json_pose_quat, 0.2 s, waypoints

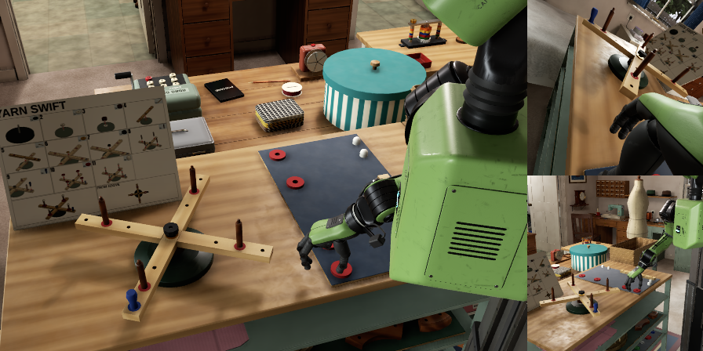R 236 -263 51, 0 0 -100, 100 -5 0, 54, tips 15 12 125, 24 81 125, 6 81 125, -10 40 66. Base. Camera 191 607 947, 16 -78 -60, -98 -21 1
{"arm": {"position": [0.236, -0.263, 0.051], "rotation": [0.000, -0.725, -0.689, -0.002], "gripper": 0.054, "thumb": [0.015, 0.012, 0.125], "index": [0.024, 0.081, 0.125], "middle": [0.006, 0.081, 0.125], "ring": [-0.010, 0.040, 0.066]}, "base": [0.000, 0.000, 0.000]}

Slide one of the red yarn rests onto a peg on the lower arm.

{"arm": {"middle": [0.007, 0.081, 0.125]}, "base": [0.000, 0.000, -0.091]}
